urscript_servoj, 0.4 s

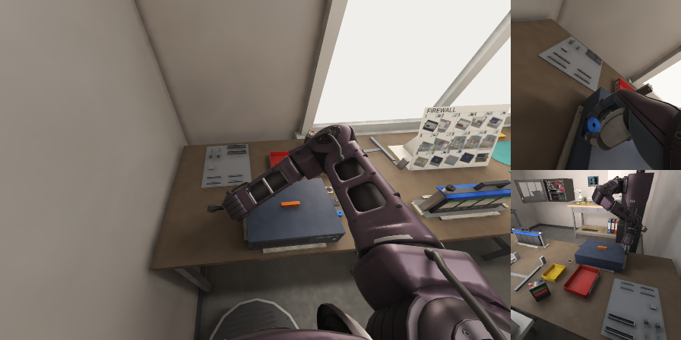R joints 86 19 -124 111 39 -80 131, 458 -42 100, -1 1 -100, 94 -35 -1, 17, tips 10 24 104, 21 54 106, 5 54 105, -8 34 50, -18 33 45. Torso joints 769. Base. Head -12 48. Camera 129 -20 669, 65 -14 -74, -21 -98 0
servoj([1.4951, 0.3353, -2.1636, 1.9382, 0.6831, -1.3959, 2.2783])
rq_move(201)
set_thumb([0.010, 0.024, 0.104])
set_index([0.021, 0.054, 0.106])
set_middle([0.005, 0.054, 0.105])
set_ring([-0.008, 0.034, 0.050])
set_little([-0.018, 0.033, 0.045])
set_torso([0.769])
set_base([0.000, 0.000, 0.0000])
set_head([-0.2105, 0.8366])

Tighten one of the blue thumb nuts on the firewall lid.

servoj([1.6244, 0.0020, -2.3388, 1.5746, 1.4288, -1.4229, 2.8805])
rq_move(247)
set_thumb([0.015, 0.038, 0.100])
set_index([0.019, 0.044, 0.103])
set_middle([0.005, 0.048, 0.103])
set_ring([-0.008, 0.035, 0.048])
set_little([-0.018, 0.034, 0.044])
set_torso([0.771])
set_base([0.000, 0.000, 0.0004])
